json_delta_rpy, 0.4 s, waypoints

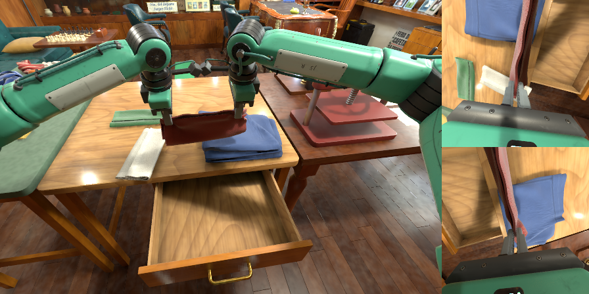R 641 -133 979, 22 -1 -98, 98 0 22, 7. L 636 69 978, 23 0 -97, -97 -1 -23, 8. Base. Head -8 42. Camera 139 -12 1308, 73 -10 -67, -14 -99 0

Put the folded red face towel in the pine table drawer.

{"right": {"position": {"x": -61.5, "y": -23.9, "z": -35.5}, "rotation": {"roll": 0.4, "pitch": -1.7, "yaw": 0.6}, "grip": 0.05}, "left": {"position": {"x": -61.8, "y": -24.8, "z": -35.6}, "rotation": {"roll": 0.4, "pitch": -1.8, "yaw": 0.0}}, "base": {"forward": -0.2, "left": -0.1, "turn_left": 0.0}}
